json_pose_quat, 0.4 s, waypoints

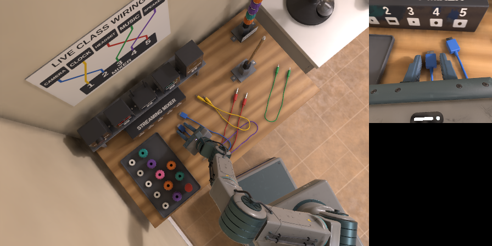R 595 266 19, 76 30 -57, 37 -93 2, 34. Camera 456 333 1206, 13 -7 -99, -45 -89 0
{"arm": {"position": [0.595, 0.266, 0.019], "rotation": [0.081, -0.870, -0.172, -0.454], "gripper": 0.034}}

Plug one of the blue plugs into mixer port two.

{"arm": {"position": [0.594, 0.265, 0.010], "rotation": [0.081, -0.870, -0.173, -0.455]}}
